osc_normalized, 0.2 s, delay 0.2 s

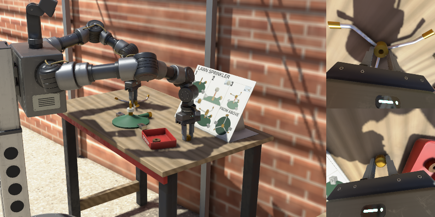R 628 -393 856, 0 0 -100, -98 -20 0, 29. L 591 185 870, 0 0 -100, -76 -65 0, 37. Base. Camera -283 -2043 1619, 41 86 -32, 90 -43 0

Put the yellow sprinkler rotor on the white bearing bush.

[0.000, 0.000, 0.000, 0.000, 0.000, 0.000, 1.00, 0.001, -0.001, 0.068, 0.000, 0.000, 0.000, 1.00, 0.000, 0.000, 0.000]
